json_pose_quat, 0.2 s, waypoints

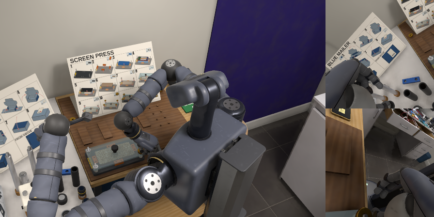R 301 -48 71, 1 -1 -100, -78 -62 0, 25, tips 13 31 123, 23 70 125, 7 70 125, -10 40 66, -21 39 59. L 400 311 321, 0 0 -100, -97 25 0, 14, tips 15 -27 124, 15 -67 125, 6 -43 74, -10 -40 66, -21 -39 60. Base. Camera -383 739 1311, 46 -57 -68, -73 -68 7
{"right": {"position": [0.301, -0.048, 0.071], "rotation": [0.002, 0.901, -0.434, 0.004], "gripper": 0.025, "thumb": [0.013, 0.031, 0.123], "index": [0.023, 0.070, 0.125], "middle": [0.007, 0.070, 0.125], "ring": [-0.010, 0.040, 0.066], "little": [-0.021, 0.039, 0.059]}, "left": {"position": [0.400, 0.311, 0.321], "rotation": [0.002, 0.611, -0.792, -0.001], "gripper": 0.014, "thumb": [0.015, -0.027, 0.124], "index": [0.015, -0.067, 0.125], "middle": [0.006, -0.043, 0.074], "ring": [-0.010, -0.040, 0.066], "little": [-0.021, -0.039, 0.060]}, "base": [0.000, 0.000, 0.000]}

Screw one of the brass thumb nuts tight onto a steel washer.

{"right": {"position": [0.313, -0.041, 0.072], "rotation": [0.001, 0.901, -0.433, 0.003], "gripper": 0.032, "thumb": [0.012, 0.023, 0.124], "ring": [-0.010, 0.041, 0.066]}, "left": {"position": [0.400, 0.310, 0.321], "thumb": [0.015, -0.026, 0.124], "middle": [0.006, -0.043, 0.073], "little": [-0.021, -0.039, 0.059]}}
